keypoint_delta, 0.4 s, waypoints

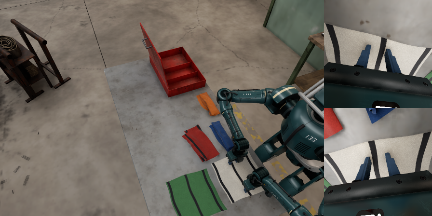R 398 1306 615, 0 100 0, 94 0 33, 36. L 456 1306 447, 0 100 1, -94 1 -33, 36. Base. Camera 1319, -2 78 62, 100 3 0

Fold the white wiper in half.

R500503500504500501495500499 L500503500504500502496500499 B500500500
